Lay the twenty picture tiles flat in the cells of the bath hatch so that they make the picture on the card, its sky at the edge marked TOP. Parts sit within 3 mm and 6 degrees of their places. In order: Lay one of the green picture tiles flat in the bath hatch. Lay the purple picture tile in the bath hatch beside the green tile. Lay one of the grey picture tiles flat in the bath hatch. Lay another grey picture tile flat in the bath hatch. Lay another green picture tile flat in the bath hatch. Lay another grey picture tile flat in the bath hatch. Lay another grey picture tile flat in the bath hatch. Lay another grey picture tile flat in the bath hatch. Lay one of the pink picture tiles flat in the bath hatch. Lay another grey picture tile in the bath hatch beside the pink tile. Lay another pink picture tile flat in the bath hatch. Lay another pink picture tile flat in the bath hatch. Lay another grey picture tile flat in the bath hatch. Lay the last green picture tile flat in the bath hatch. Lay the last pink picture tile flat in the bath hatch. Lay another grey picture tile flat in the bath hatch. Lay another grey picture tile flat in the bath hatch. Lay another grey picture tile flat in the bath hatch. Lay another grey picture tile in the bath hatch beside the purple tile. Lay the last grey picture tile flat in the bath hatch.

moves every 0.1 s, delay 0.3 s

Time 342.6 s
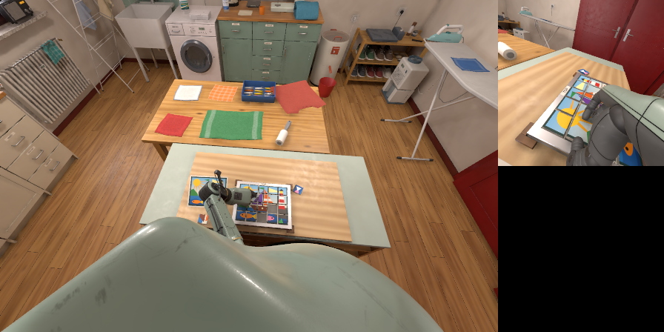C556 R496728359503594534600501491024t522526629i522585631m508554576r487551567e501662263 E546555

Rt500499500
Rt500498500i500503500m500500501r500499501
Rt500497500i500504500
Rt500498500r500500501
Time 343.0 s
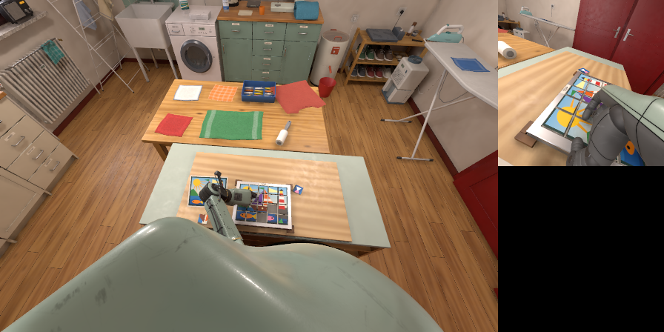C556 R496729359503594534600501491025t522525629i522585631m508554576r487551567e501662263 E546555

R500498500i499503500
R500494500
R495489498i500501500m500499505r500499504
R488486495i500499500m500500507r500499506
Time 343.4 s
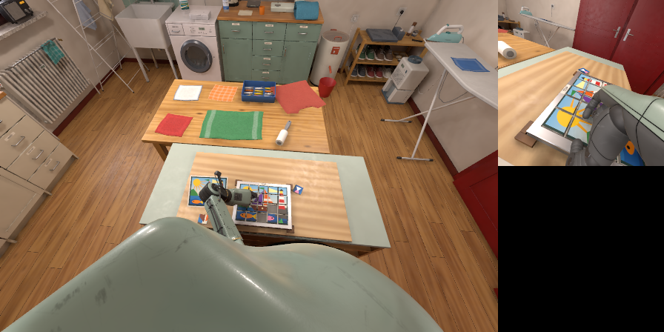C556 R496729359503594534600501491029t522523629i522589631m508554577r487551568e501662263 E546555

R477485489m500500507r500499506
R464486483t500501499m500500507r500499506
R456491479m500499505r500499505
R453496477499501500500m500499504r500499504
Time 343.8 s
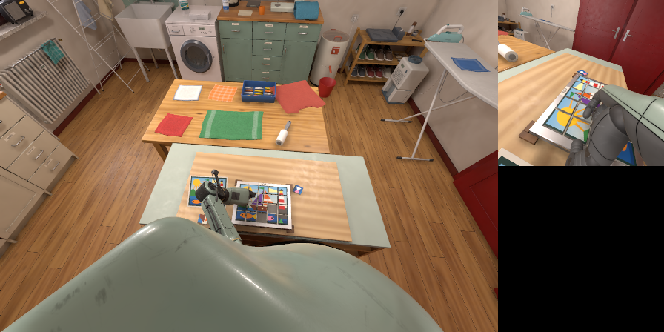C556 R492724358503594534600501491030t522523629i522590631m508553582r487550573e501662262 E546555

R452499474m500500502
R452501473499501500500
R454504471
R455508470
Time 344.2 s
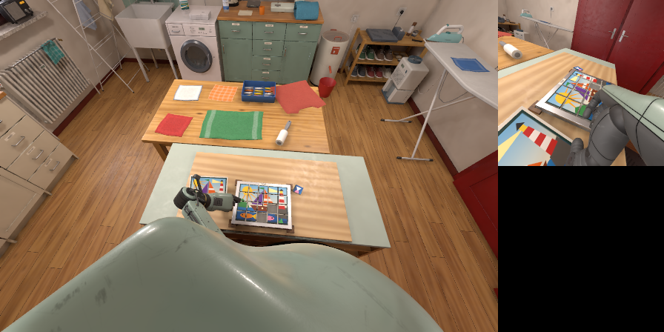C556 R473721348504594534599500490028t522524628i522589631m508552589r487548579e496662261 E546555

R462512473
R472515478499501501500
R483514486
R492511495
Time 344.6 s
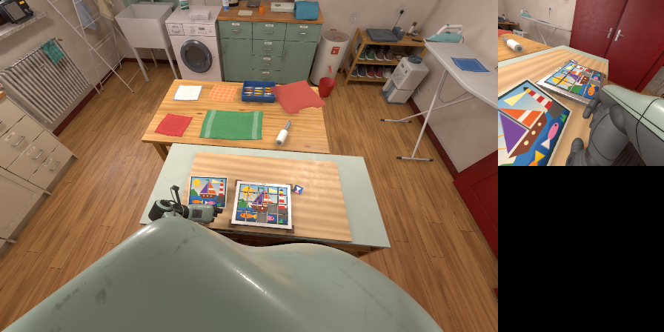C556 R453723336504594534599499489028t522524628i522589631m508553590r487548579e487660262 E546555

R498506499
hold
hold
R500501500
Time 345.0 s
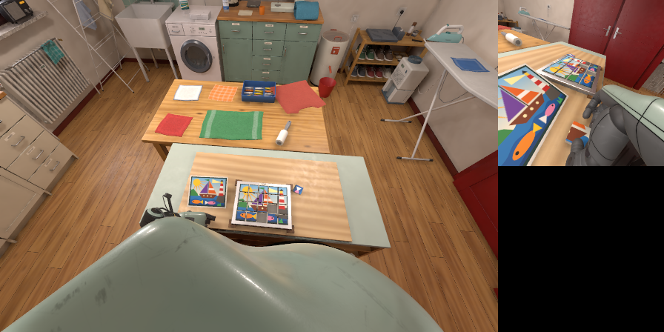C556 R447728331504594534599500488028t522524628i522589631m508553590r487548579e482658262 E546555

R500505500
R500509500
R500510500
R500508500t500502500i500498499
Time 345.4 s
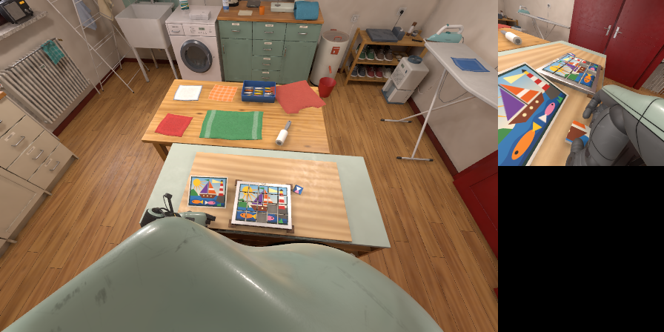C556 R447729331504594534599500488028t522524628i522589631m508553590r487548579e482658262 E546555

R500505500t500505500i501494499
Rt500508500i501491500
Rt500504500i500495500
Rt500501499i500498499
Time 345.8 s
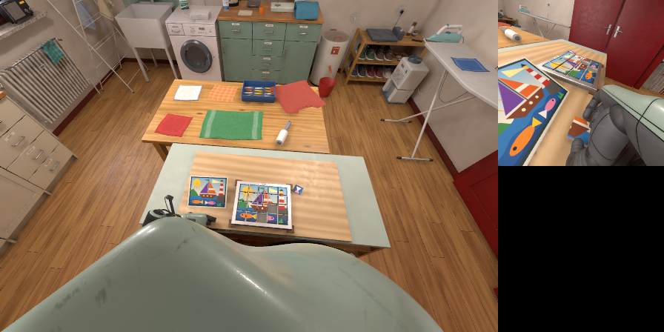C556 R447733331504594534599500488026t522525628i522588630m508553590r487548579e481657263 E546555

R500501500t501505498i501495497m500500497r500500498
Rt501509497i502492496m500499496r500500496
Ri502491497m500500496
Rt500510497i501490497m500500496r500500496
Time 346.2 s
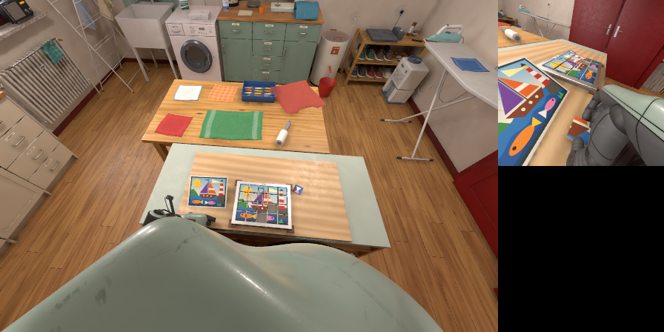C556 R447733331504594534599500488024t522526629i522585631m508553589r487548579e481657263 E546555

Rm500500496r500500497
R500496500m500500496r500500497
R501491500t501510497m500500496r500501497
R503485502500498499500
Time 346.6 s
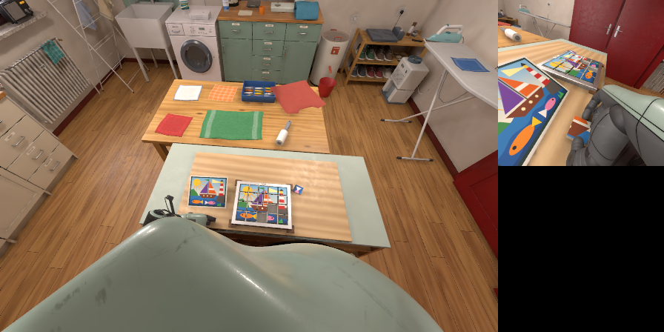C556 R447733331504594534599500488023t522526629i523586630m508552584r487548574e481657263 E546555

R507482505500495500500m500500496r500501497
R518483512500488500500
R530486519500481500500m500501497r500501498
R540492523500477500500
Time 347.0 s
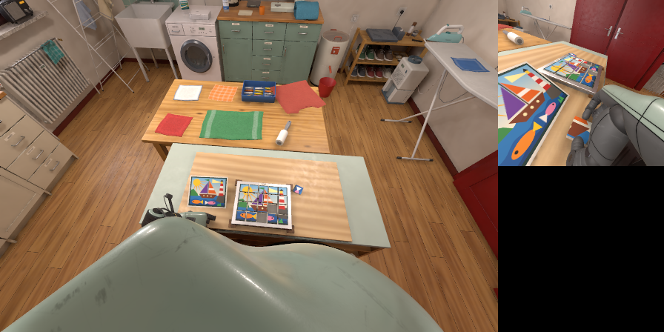C556 R448728332503594534600500491023t522526629i522585631m508552579r487549571e482658262 E546555

R546496523501474500500m500501499r500502498
R548499520501474500500
R548500517502475500500
R545500514502478500500
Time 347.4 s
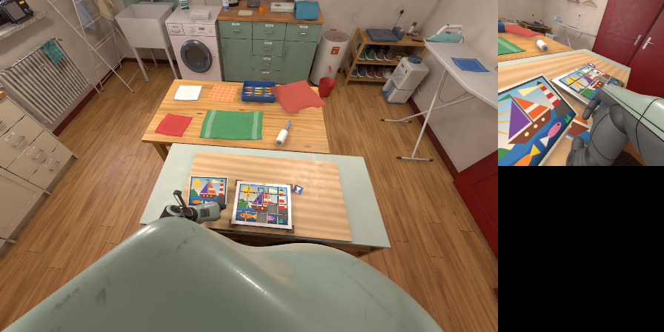C556 R461723340493595532598501520024t523526629i522585631m508553576r487550568e496663254 E546555

R541500510501481500500
R538500508501482500500
R535500505502483500500
R533500503502485500500
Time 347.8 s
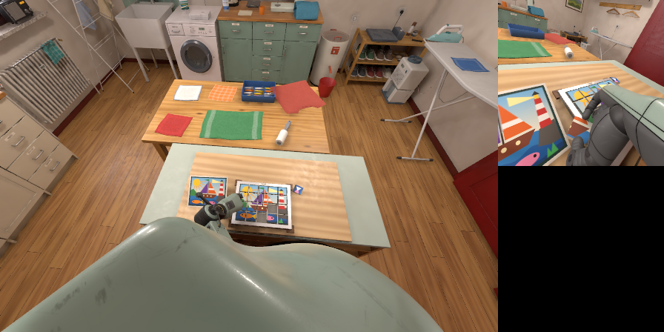C556 R481723347481594527584501554024t523526629i522585631m508554576r487552567e512665240 E546555

R531500502501486500500
R530500502501487499500
R529500501501488499500
R527500500501488500500
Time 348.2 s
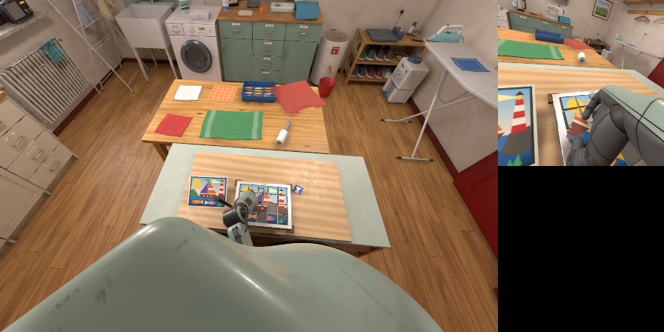C556 R496723348474594522568502573024t523526629i522585631m508554576r487552567e516664229 E546555

R527500499500488500500
R527500498500488499500
R526500497501488499500
R526500496501487500500
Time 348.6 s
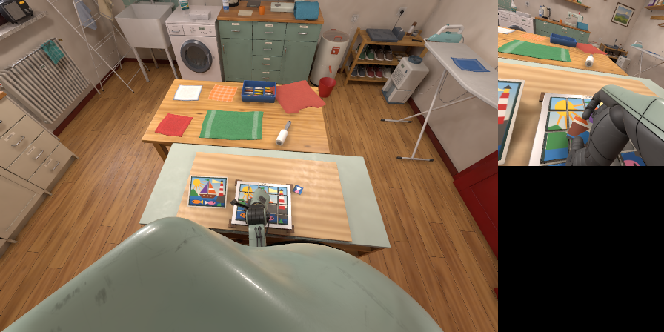C556 R508723348471594517553501585024t523526629i522585631m508554576r487552567e513664225 E546555

R526501495500487500500
R526501495500487499500
R528502493499485499500
R529505491499484499500
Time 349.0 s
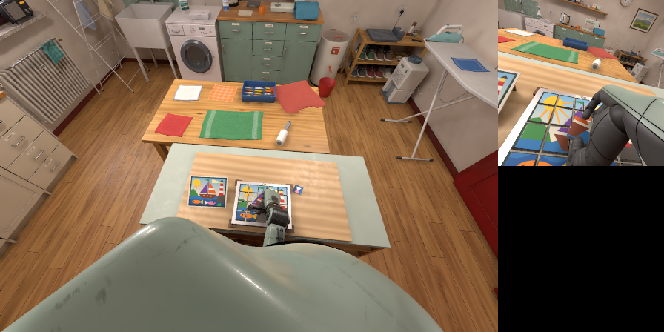C556 R520723347468594512535500594024t523526629i522585631m508554576r487552567e509664227 E546555

R522506493500488500500
R511505497500494500500
R503503499
hold
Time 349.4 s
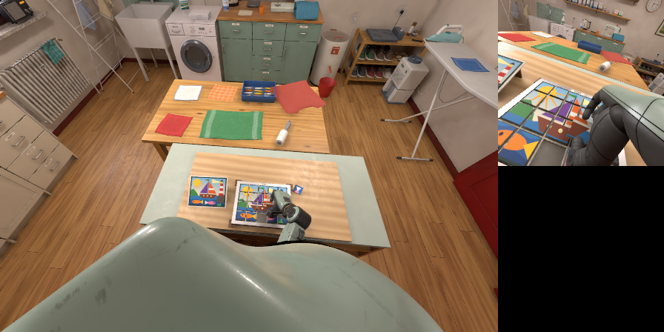C556 R532725343466594504514500599024t523526629i522585631m508554576r487552567e509665234 E546555

hold
R500500500500499500500
hold
hold
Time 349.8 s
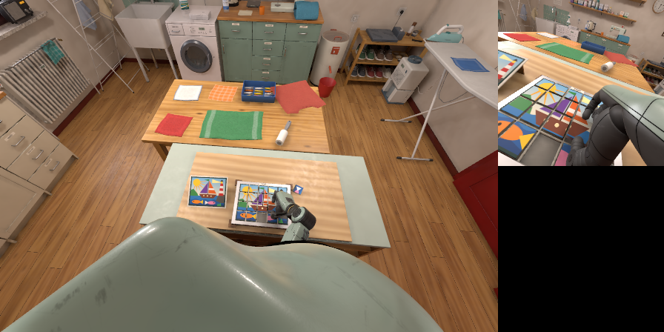C556 R533726343466594503511500599024t523526629i522585631m508554576r487552567e510665237 E546555

R500503499
R500506499499499500500
R500507500
R500506500t499508498i501492497
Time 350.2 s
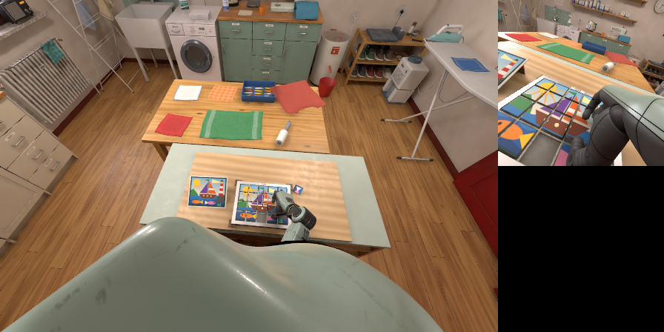C556 R533726342466594503510500600024t523526629i522585631m508554576r487552567e510665237 E546555

R500504500t500503499i501497499
R500502500t500499500i500501500
hold
Rt500498500
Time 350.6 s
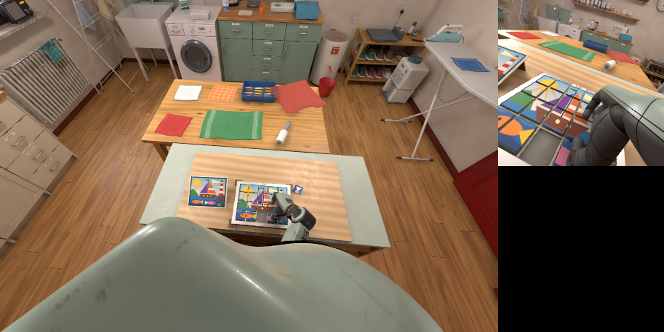C556 R533729342466594502509501600024t522526629i522585631m508554576r487552567e510665238 E546555

Rt500497500i500503500m500499503r500499503
Rt500498500m500499508r500498506
Rm500499510r500499506
R500498500r500499506
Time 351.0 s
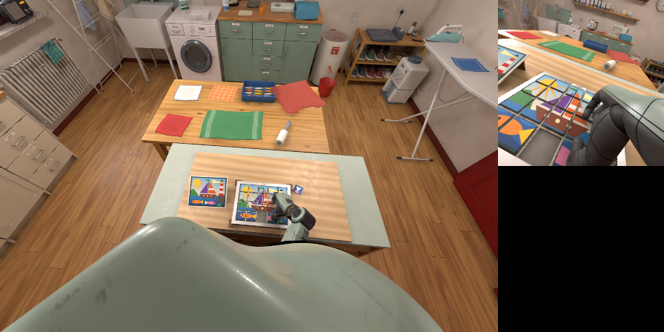C556 R533729342466594502509501600026t522525629i522586631m508554576r487552567e511665238 E546555

R501495501r500499504
R507492505500502499500m500500502r500498504
R515491512500505499500m500500503r500499503
R526492521500508498500r500500503
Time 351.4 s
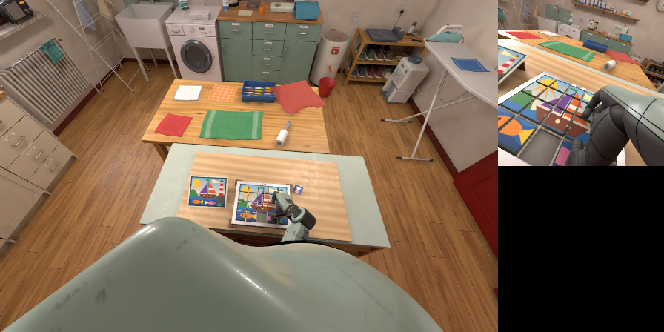C556 R533729342466594502509501600028t522523629i522589631m508552586r487550575e511665238 E546555

R536493529500512498500r500500502
R542496533500514497500m500500501
R543499534499514496500
R542502533499514497500
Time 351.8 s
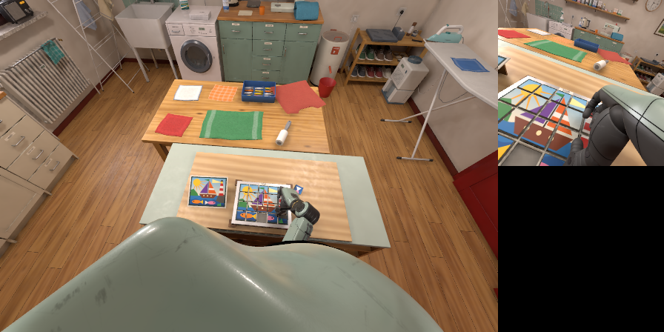C556 R542725349468595505518501598028t522523629i522589631m508552589r487549579e513665242 E546555

R540503531500514497500
R533506525500511497500
R523508517500508497500
R513508509500505498500
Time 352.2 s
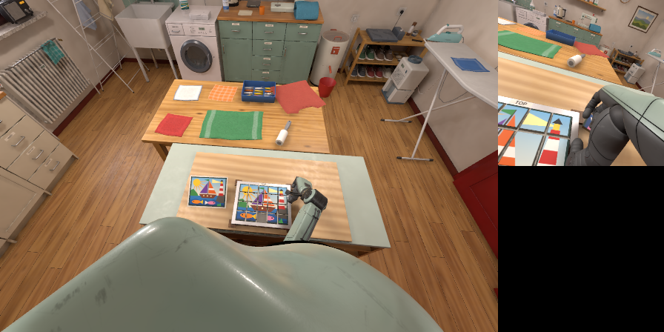C556 R561725364473596510539501592028t522523629i522589631m508552589r487548580e522664255 E546555

R504506503
hold
R499501499500500499500
R500500500
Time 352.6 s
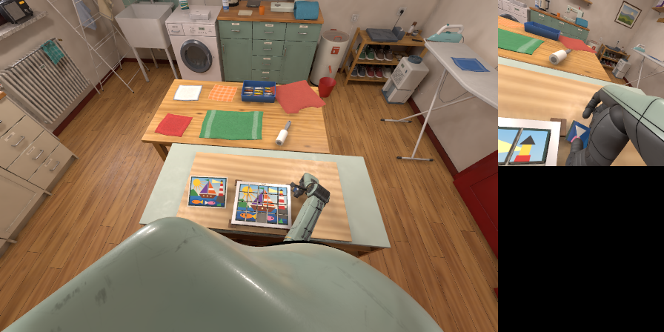C556 R570728371476596512548501588028t522523629i522589631m508552589r487548580e527661263 E546555

R500500500
hold
R500504500
R500508500
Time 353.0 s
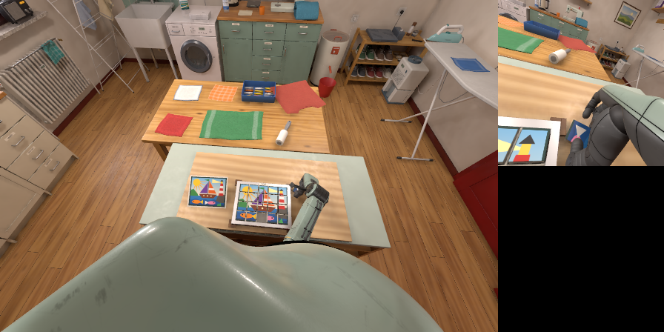C556 R570729371477597512548500588028t522523629i522589631m508552589r487548580e527661264 E546555

R500510500
R500508500t500502500i500498500
R500505500t500506500i500495500
R500503500t500509500i501492500
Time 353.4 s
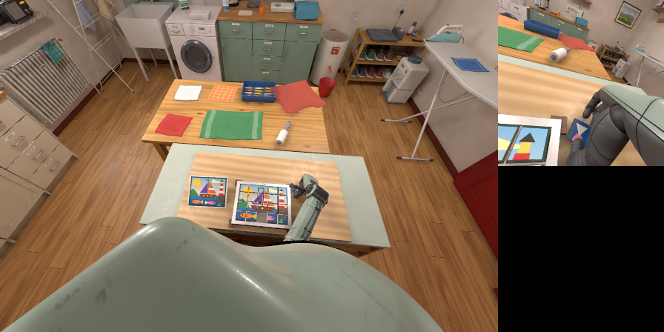C556 R570731371477597512548500588028t522523629i522589631m508552589r487548580e527661264 E546555

Rt500504500i501495500
Rt500501499i500498499
Rt500504497i500494497m500500497r500500498
Rt500508497i501491496m500500496r500500496
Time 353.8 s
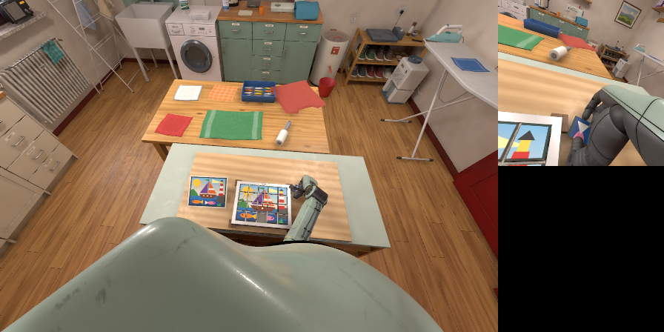C556 R570733371477597512548500588023t522527630i523585631m508552589r487548580e528661264 E546555

Rt501510497i502490496
R500500499i502489496m500500496r500500496
Rm500500496r500500497
R500496500m500500496r500500497
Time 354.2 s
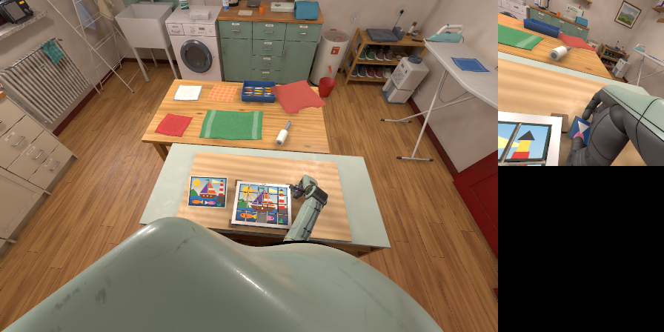C556 R570733371477597512548500588023t522526629i522585631m508552586r487548577e528661264 E546555

R500491500m500500496r500501497
R498485499500498500500
R494482496500494500500t500511497m500500496r500501497
R487481490500485500500
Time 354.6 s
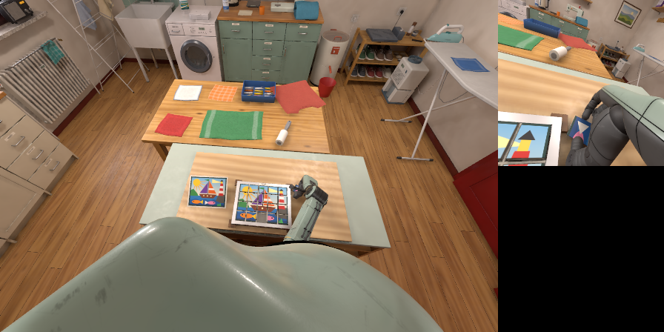C556 R570732371477597512548500588023t523526629i523585631m508552581r487548573e527661264 E546555

R480485485500476500500m500501497r500501497
R475491482500470501500
R471497480499467501500
R471499479500466501500m500501500r499501499
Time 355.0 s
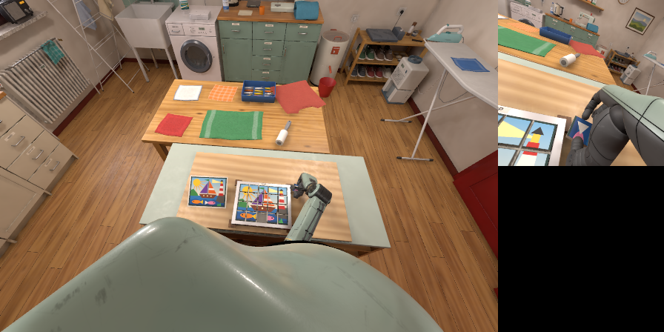C556 R566725367476597508533500594023t523526629i523585631m508552577r487550569e526662262 E546555

R470500478500466501500
R470500478499466501500
R469500478499466501500
R469500478499466501500
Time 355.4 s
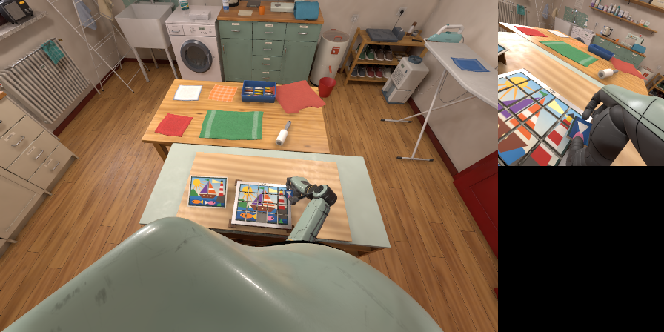C556 R554723358475597496485500599024t523526629i523585631m508554576r486551567e527662261 E546555

R469500478499466501500
R469499477499466501500
R469500476499466501500
R469501476499466501500
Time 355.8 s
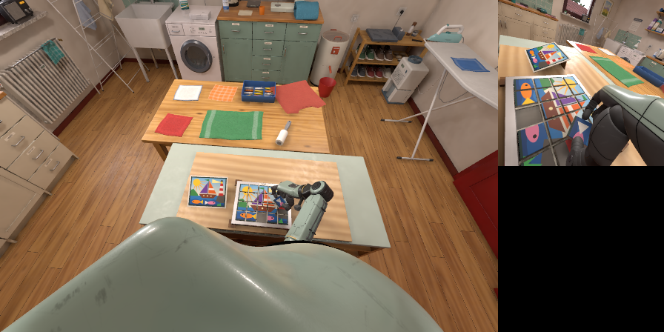C556 R540723348481597484438501578024t523526629i523585631m508554576r486551567e528661264 E546555

R469501476499467501500
R473503479499472501500
R479506482499478501500
R487506489499486501500
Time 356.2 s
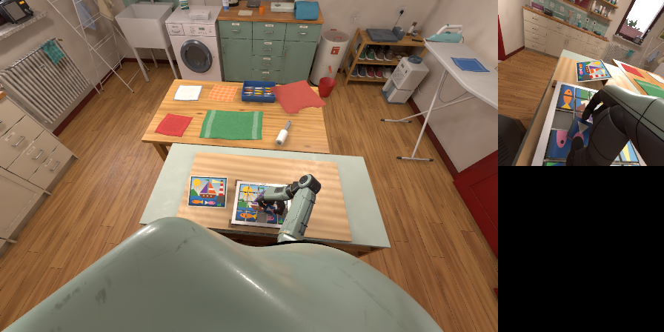C556 R527723337491597477407501538024t523526629i523585631m508554576r486551567e525661266 E546555

R494505495499494500500
hold
R500501500
R500500500500500501500
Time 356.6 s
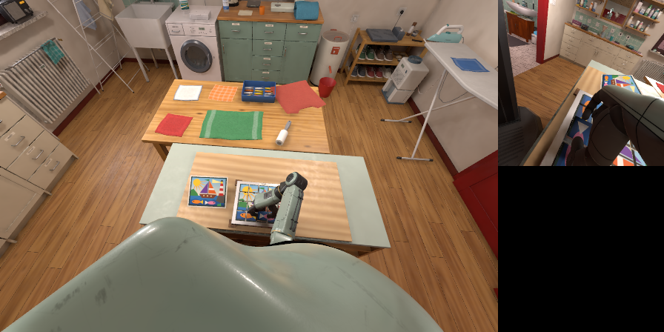C556 R520725331498597474400500510024t523526629i523585631m508554576r486551567e522661267 E546555

R500500500
hold
hold
R500503501
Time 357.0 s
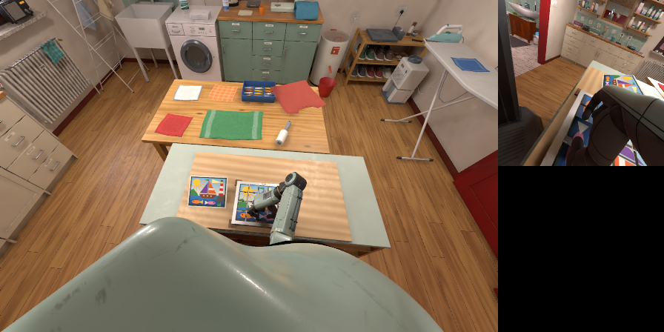C556 R519726330498597474400500509024t523526629i523585631m508554576r486551567e522661267 E546555

R500506501
R500507500
R500506500499500499500t500508497i501492497
R500504500t500503499i500497499
R500502500500500500500t500499500i500501500
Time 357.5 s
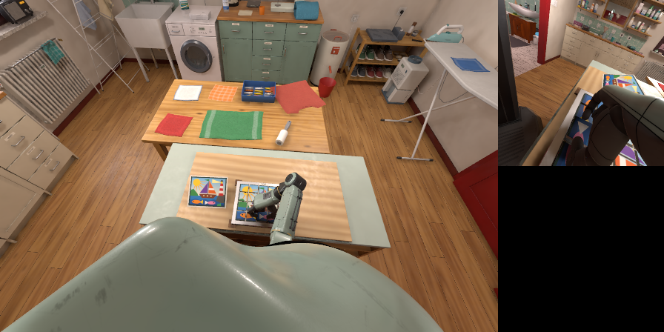C556 R519727331497597474400500509024t523526629i523585631m508554576r486551567e522661268 E546555

hold
Rt500498500i500501500
Rt500497500i500503500m500499504r500499504
Ri499503500m500500507r500499506
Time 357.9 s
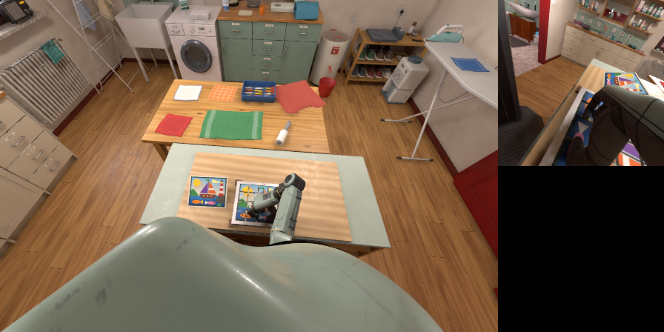C556 R519729330498596473400501509025t523526629i522585631m508554576r486551567e523661269 E546555

R500499500t499499500m500500507r501499506
R500494500m500500507r501499507
R499487501m500499506r500499506
R496477502500502500500m500499505r500499505
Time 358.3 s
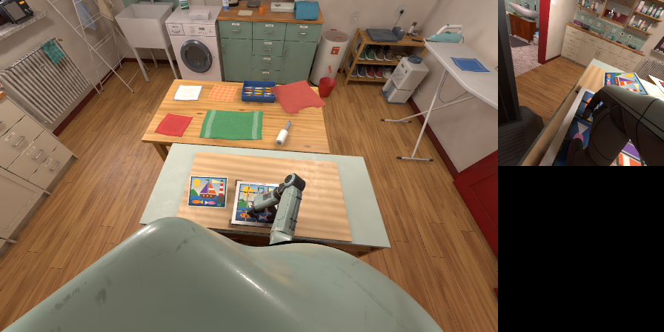C556 R519729331498596473400500509029t522523629i522588631m508553580r486550571e523661269 E546555

R491468505500504500500t500498502i500502502
R478462513500509500500t496495507i498506507
R464459520500514500500t497494510i498507511
R455458523499518500500i498505508
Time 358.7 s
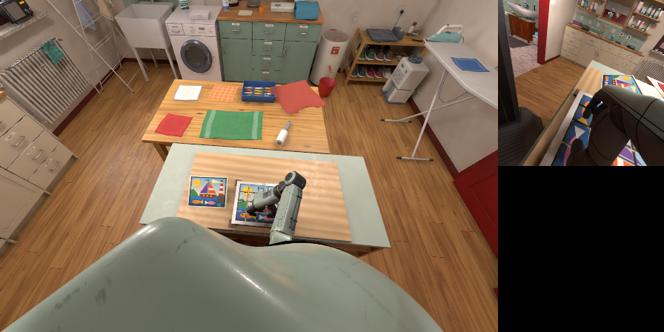C556 R519723331498596474401501511029t522523629i522589631m508553588r486549578e522661268 E546555

R451459523500520501500t499498504
R449464523500521501500t500499501
R450471522500521501500t501499501
R450481521500521501500
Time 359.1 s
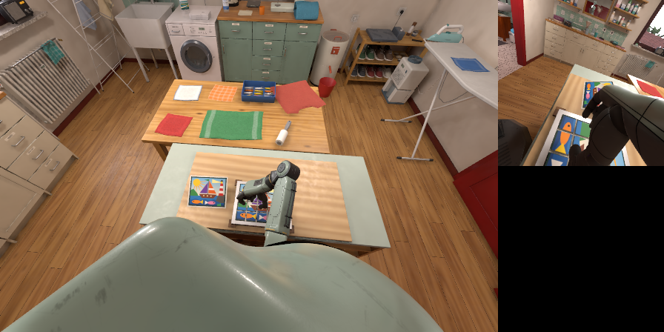C556 R505706339494596474405502530039t519517639i520596641m508553589r487549579e519661267 E546555

R451490519501520502500
R455497517501519501500
R461500514501517501500
R473500509501512501500
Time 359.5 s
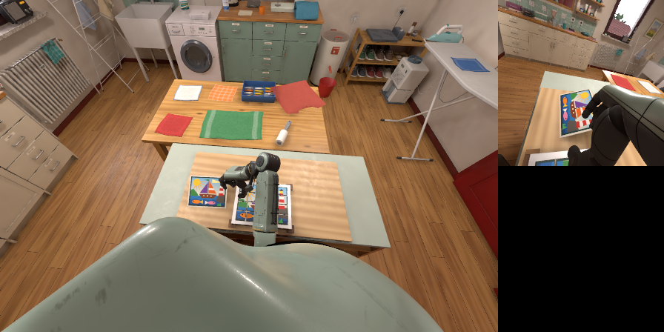C556 R482693349486596477418502558040t519516641i519597642m508553589r487549579e513662266 E546555

R486500505501507501500
R495500503
hold
hold
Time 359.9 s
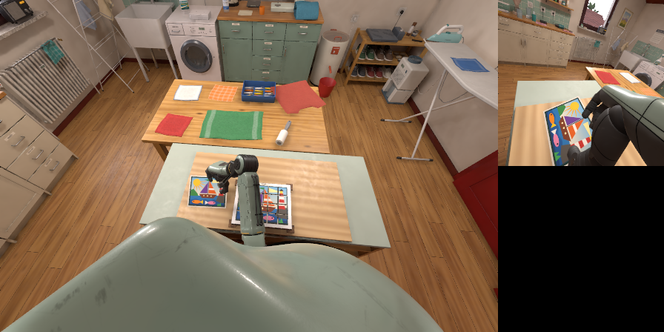C556 R466692355481596482434501575040t519516641i519597642m508553589r487549579e510662264 E546555

hold
hold
hold
hold
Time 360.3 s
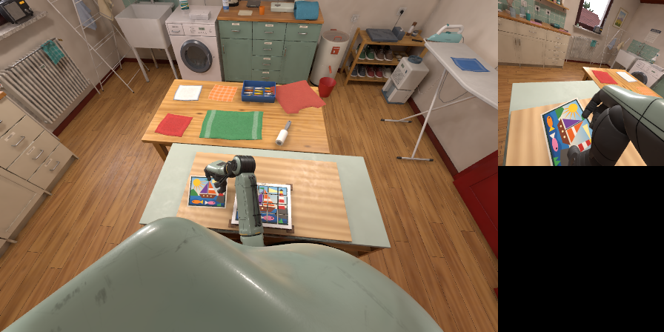C556 R464692356480596483436500577040t519516641i519597642m508553589r487549579e509662264 E546555

hold
hold
hold
hold
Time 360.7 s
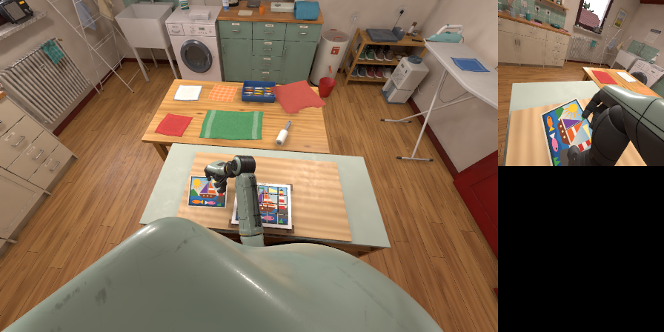C556 R464692356480596483436500577040t519516641i519597642m508553589r487549579e509662264 E546555

hold
hold
hold
hold
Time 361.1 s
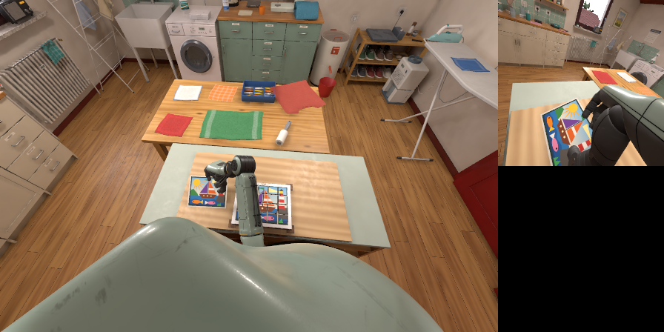C556 R464692356480596483436500577040t519516641i519597642m508553589r487549579e509662264 E546555

done
